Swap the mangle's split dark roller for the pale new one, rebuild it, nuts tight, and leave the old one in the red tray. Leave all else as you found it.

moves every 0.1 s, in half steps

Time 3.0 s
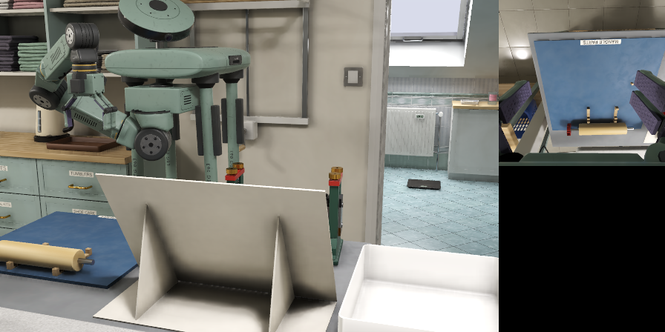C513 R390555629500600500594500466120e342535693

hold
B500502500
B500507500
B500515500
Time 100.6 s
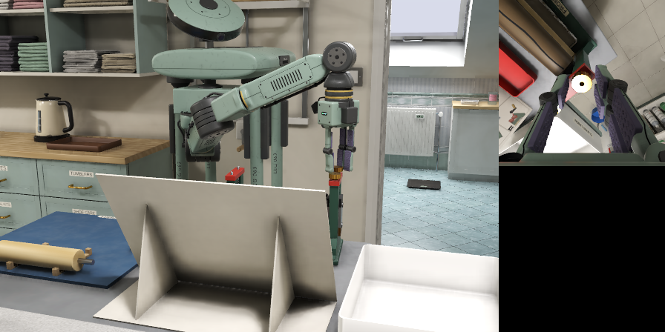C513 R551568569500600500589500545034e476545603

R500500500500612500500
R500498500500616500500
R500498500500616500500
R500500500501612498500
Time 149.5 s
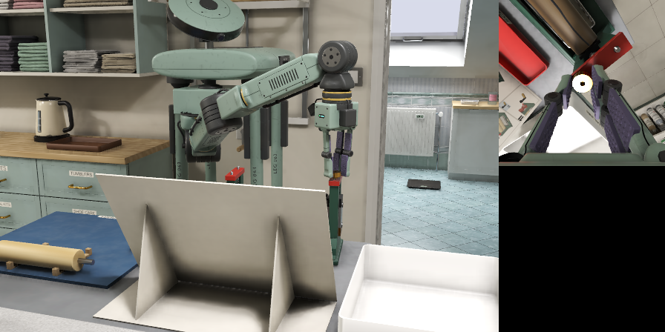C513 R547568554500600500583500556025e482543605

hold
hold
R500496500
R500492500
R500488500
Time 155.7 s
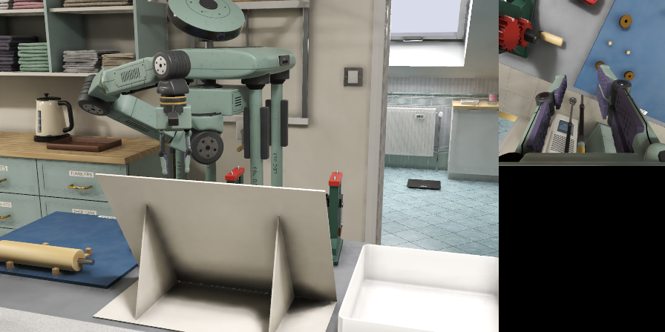C513 R457570587500600500400500492040e394534647

R601434467500530500500e573474420
R605448465500530500500e579480419
R609472465500530500500e580486424
R599500466498526499500e572506429
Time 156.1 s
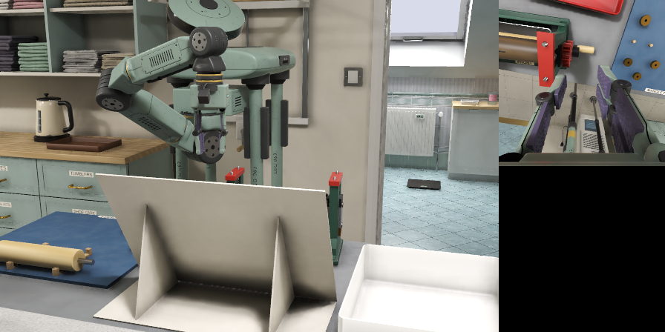C513 R479559580500600501401500515040e411529630

R574522474498518499500e550522444
R544528484498510499500
R518516492
hold
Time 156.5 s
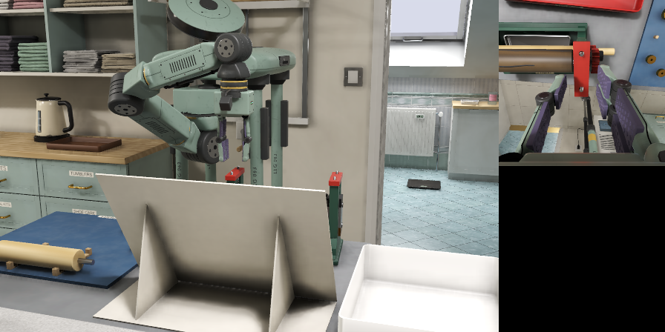C513 R491563576500600500403500524040e419532622

R500502500
hold
R500506500
R499520497
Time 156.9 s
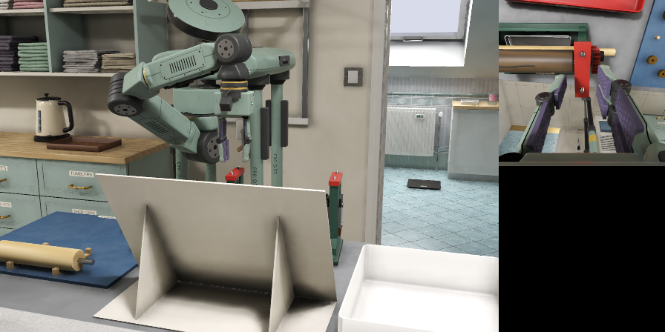C513 R491564576500600499403500524040e419532622

R499534497
R498536499
R500530500
R500520500
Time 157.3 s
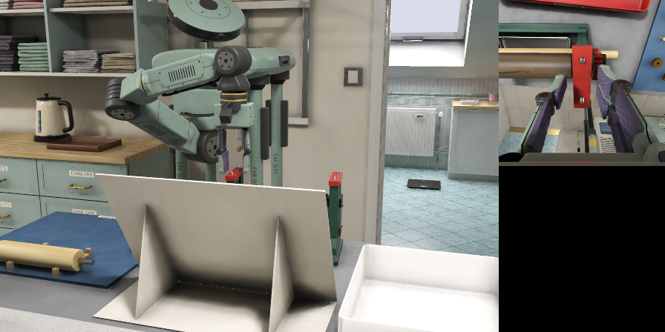C513 R491571576500600499403500524040e417535621

R500510500
hold
hold
R500500500501500498480
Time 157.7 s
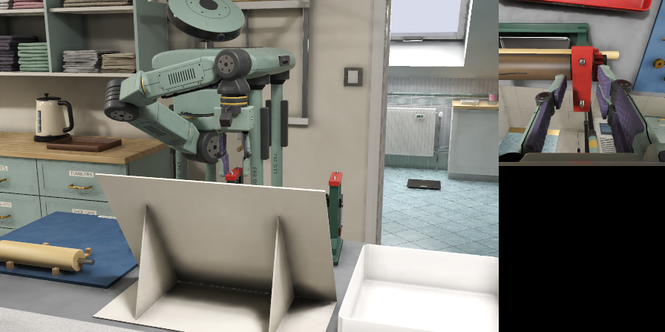C513 R491572576500600499403500524040e416536621

hold
hold
hold
hold
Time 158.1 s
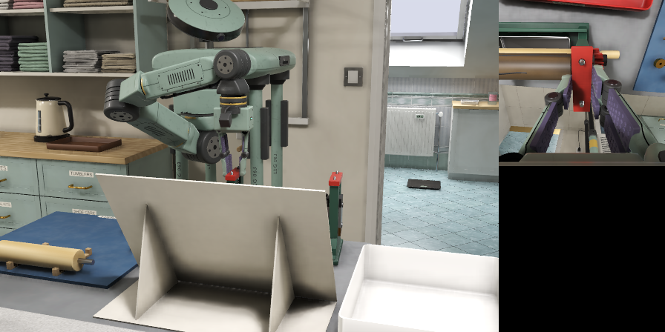C513 R491572576501600500403501524024e416536621

hold
hold
R500500500499500502494
hold
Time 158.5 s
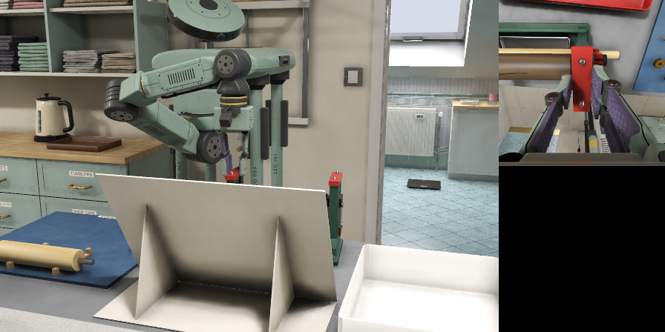C513 R491572576500600500403500524024e416536621

R500500500500500500500
hold
hold
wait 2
R500492500
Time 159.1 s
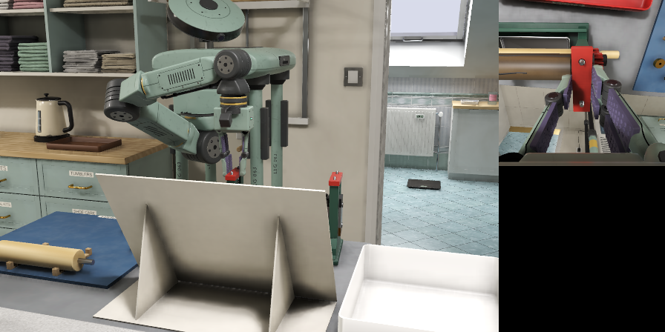C513 R491572576500600500403500524024e416536621

R500484500
R500472500
R500468500
R500478500
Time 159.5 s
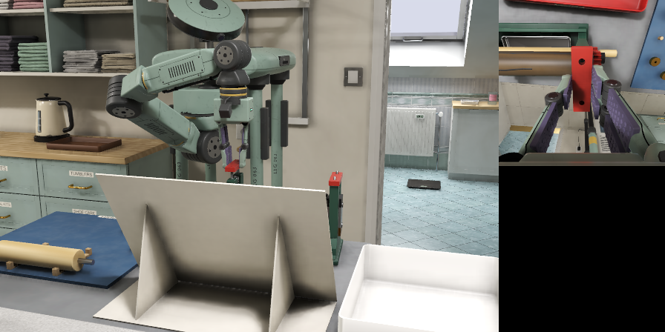C513 R491566576500600500403501524024e418533622

hold
R500498500
hold
R497494501
R484476507
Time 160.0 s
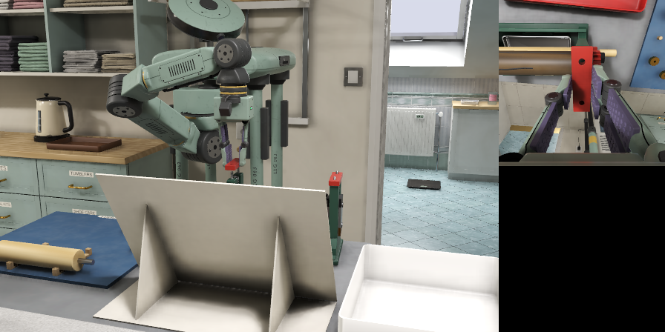C513 R491566576500600500403500524024e418533622

R466458515
R435466524
R406484533502502501500e435512547
R391506538
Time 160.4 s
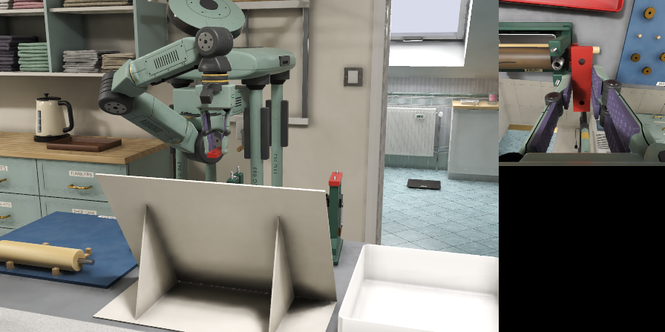C513 R477559581500600499403501525024e409532630

R389522538502502501500
R390534540502502501500
R395538540502502501500
R393542539502502501500e436526592
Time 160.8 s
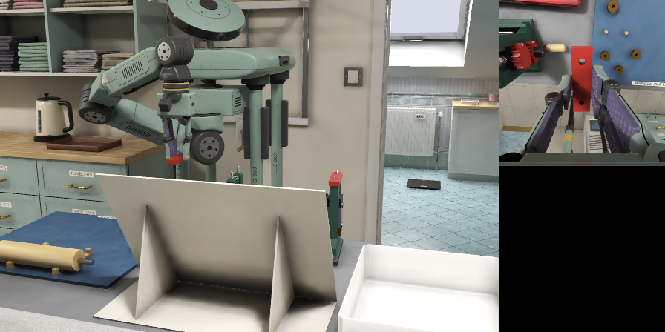C513 R453566589500600500403500526024e391541645

R394544537500502500500e445518600
R396544538500502500500e456512604
R397542536502502501500e466514601
R396542538502502501500e476510600
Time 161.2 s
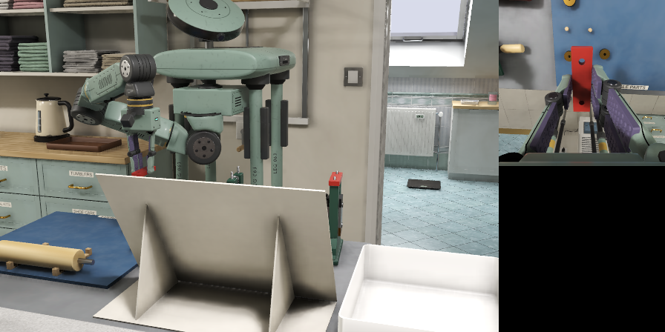C513 R432575596501600500404501527024e381545667

R394544537e479520594
R396542538500502500500e488514591
R396542538e494512587
R397540536501502503500
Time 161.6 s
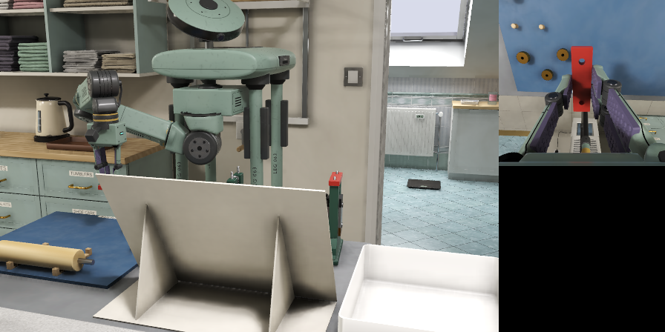C513 R406586605501600500404501529024e377548688

R397542536501504503500e500518567
R399546537e505508566
R401552537e502520555
R420568529499502502500e497538540
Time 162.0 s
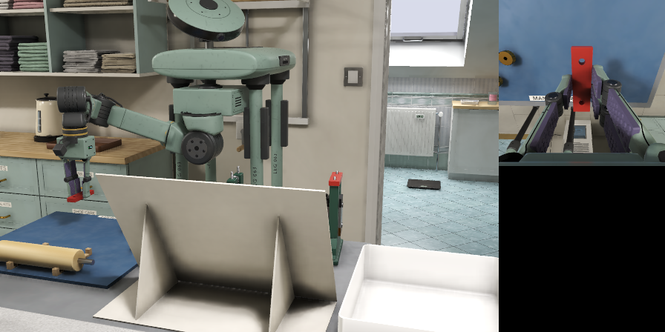C513 R383597614501600500405501530024e377553702

R442580519
R465578512
R486560503
R497538501
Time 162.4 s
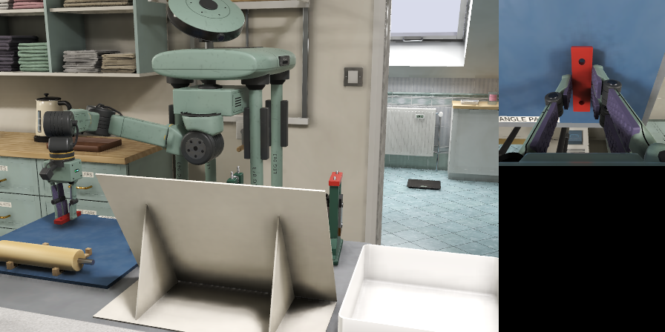C513 R374613617500600500405500531024e376562706

R500518500
R501504498
hold
hold
R500500500
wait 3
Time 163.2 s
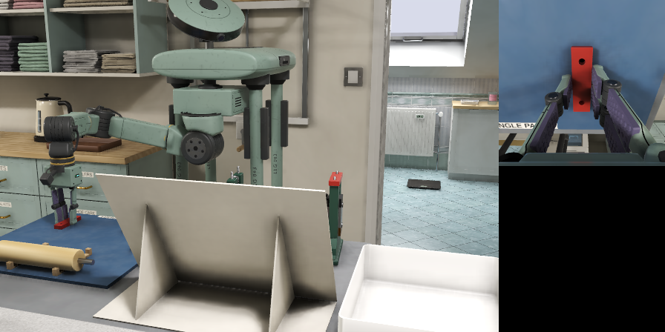C513 R374615617500600500405500531024e376563707

R500500500500500500512
hold
hold
hold
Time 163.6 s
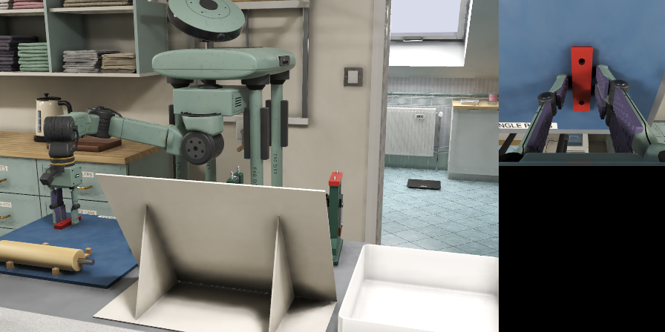C513 R374615617500600500405500531036e376563707

hold
hold
R500496500
R501482498
R507464497500500500504
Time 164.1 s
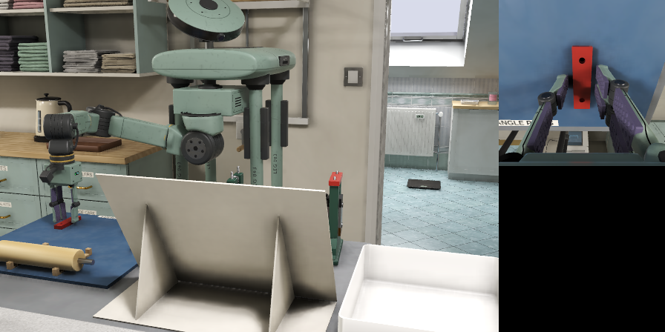C513 R374612616500600500405500531036e376562706

R517448494
R538442488
R566440479
R589442472
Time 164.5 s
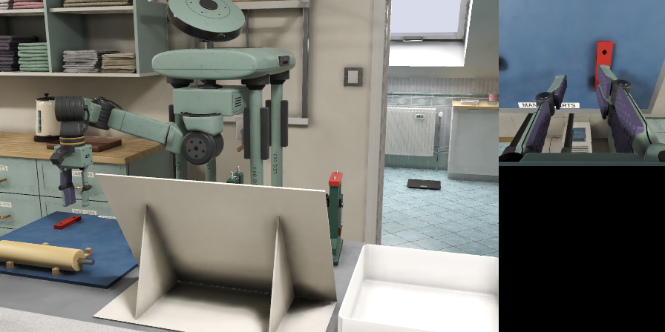C513 R385600613500600500405500531040e377555703

R601446467501498498500
R605448465
R605450465
R604452466500498500500
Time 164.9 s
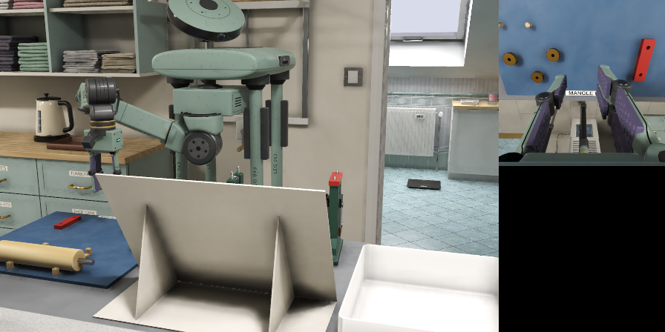C513 R408588606500600500405500530040e379544691

R604452466
R608452464e515470423
R605452465499498497500e513488412
R601452467e522480416
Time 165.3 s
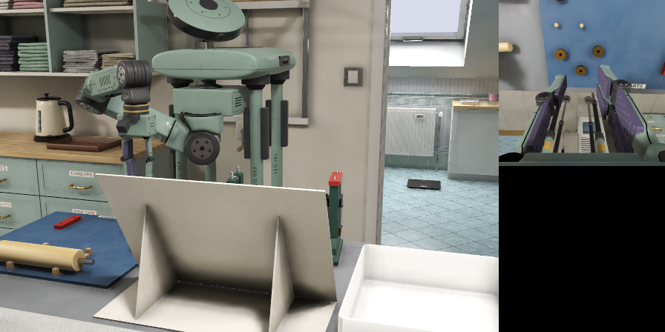C513 R431577598500600500404500529040e383537675

R604450466e528486405
R607450466e537484403
R606452463e544490398
R605454465500498500500e554482406
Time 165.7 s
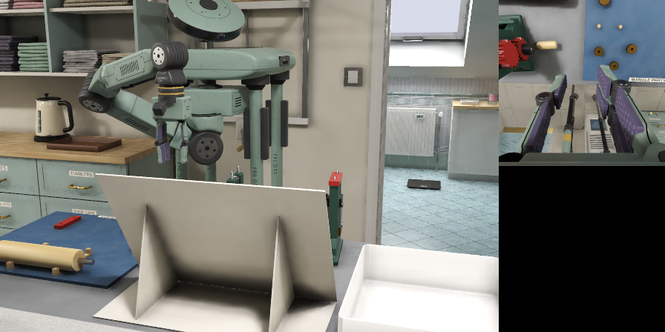C513 R455566591500600500404500528040e392533653

R606458467e561486409
R607464466498498499500e567490412
R611474462e576490415
R610486463e581500415
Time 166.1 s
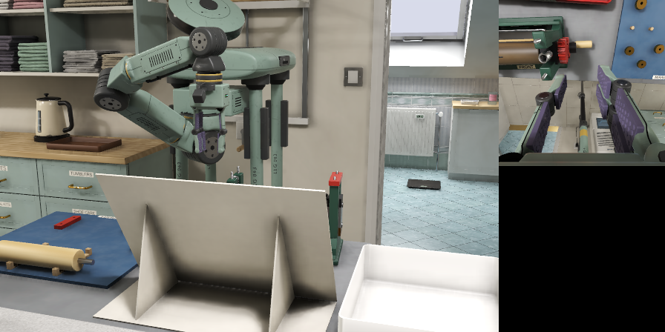C513 R479559583500600500404500527040e407530634

R615494464498498499500e586502421
R614500461
R613502463498498499500e595498442
R613502463e601518437
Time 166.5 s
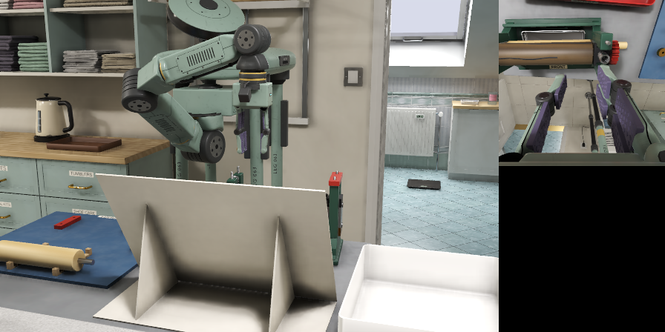C513 R505558576499600500403499526040e428529618

R614504461e607518445
R617504460499498497500
R613502463
R610504463
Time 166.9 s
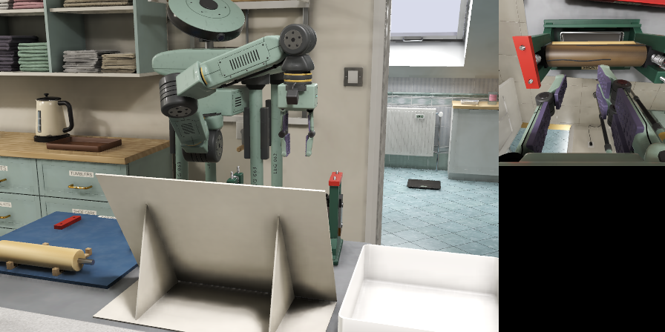C513 R527559569500600501403500525040e454532609

R603508464
R587512468497498501500
R563520477
R540524484
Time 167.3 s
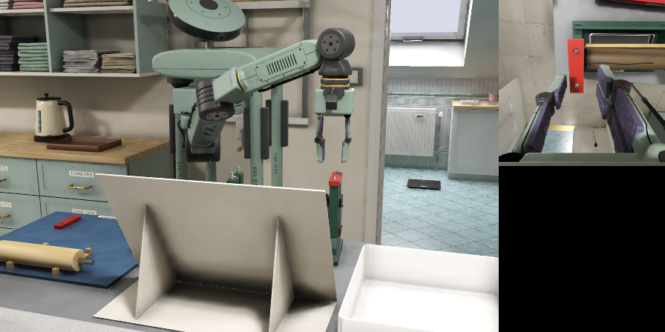C513 R548562562499600501403499524040e478534608

R515516490
hold
hold
hold
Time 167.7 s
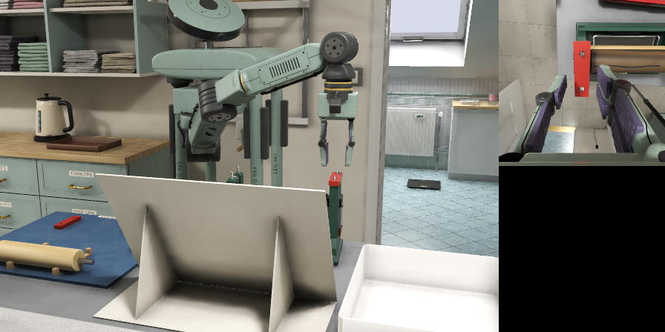C513 R549563562500600500403500524040e479535608

hold
hold
R498500499
hold
R498500499
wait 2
R501516498
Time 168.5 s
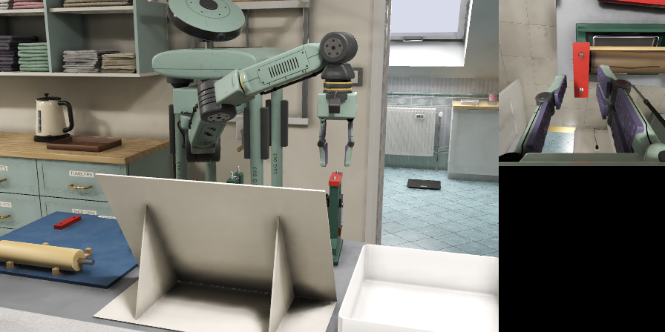C513 R549563561500600500403500524040e479535608

R501532498
R500538500
R502532501
R500522500
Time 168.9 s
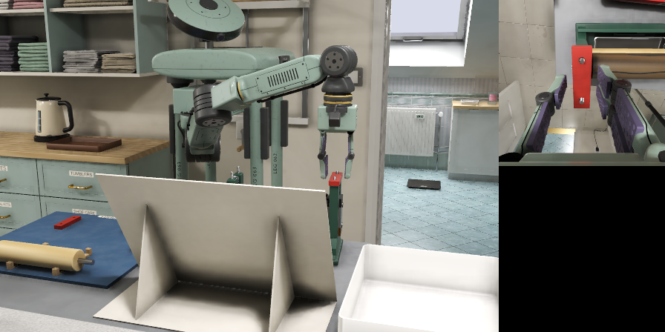C513 R549571561500600500403500524040e476538606

R500514500
hold
hold
R500500500500500500480
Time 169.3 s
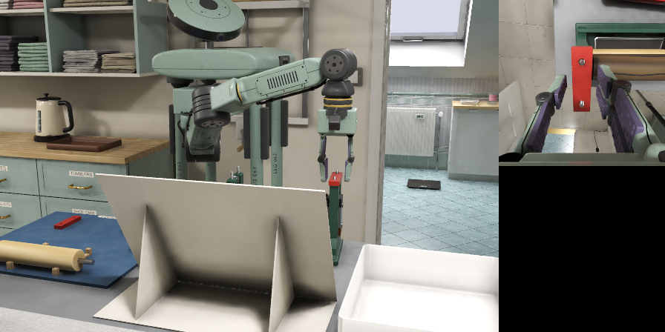C513 R549572561500600500403500524040e475539605

hold
hold
hold
hold
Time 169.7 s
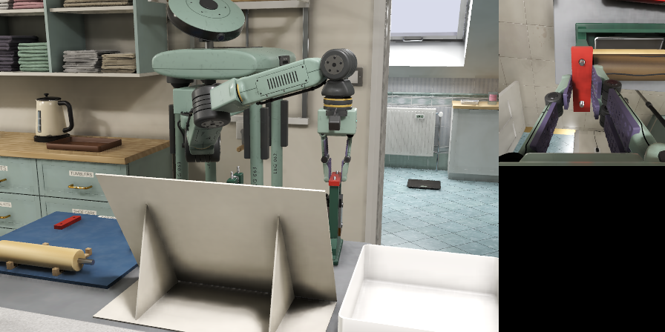C513 R549572561500600500403500524024e475539606

hold
hold
R500500500500500500494
hold
hold
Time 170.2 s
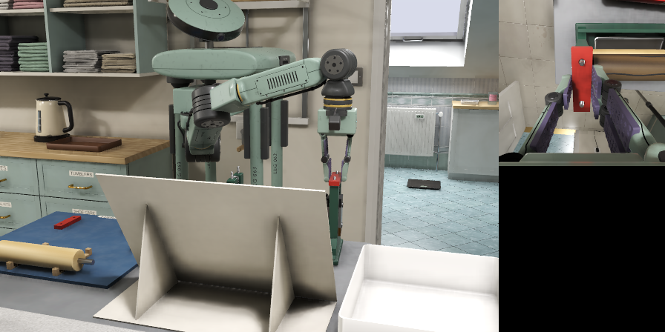C513 R549572561500600500403500524024e475539605

hold
hold
R500492500
R500482500
R502472501
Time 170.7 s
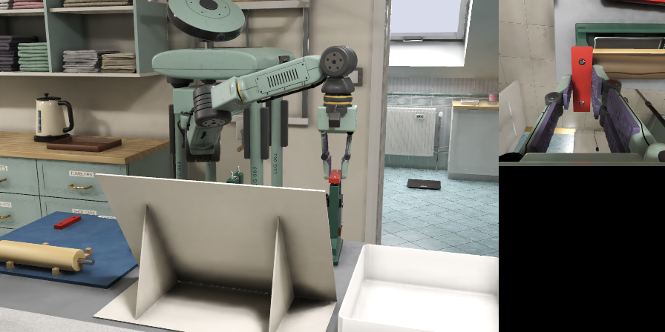C513 R549570561500600500403500524024e476538606

R500468500
R499478502
hold
R500498500
hold
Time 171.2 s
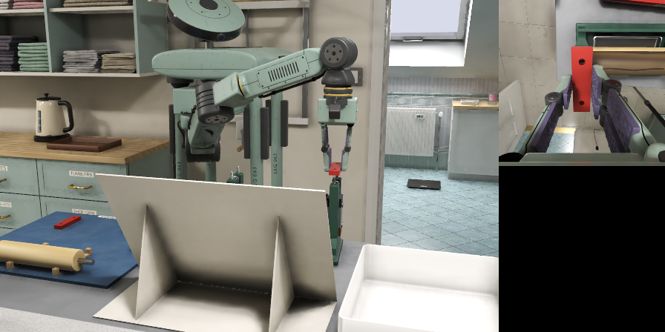C513 R549566561500600500403500524024e478536607

R497494501
R482478503
R458460508
R425464513
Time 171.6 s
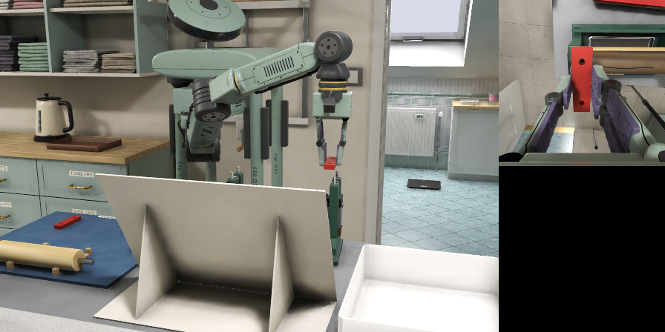C513 R544561562500600500403500524024e474534608

R399480517501502498500
R385492518
R378496521
R382498523e387504521
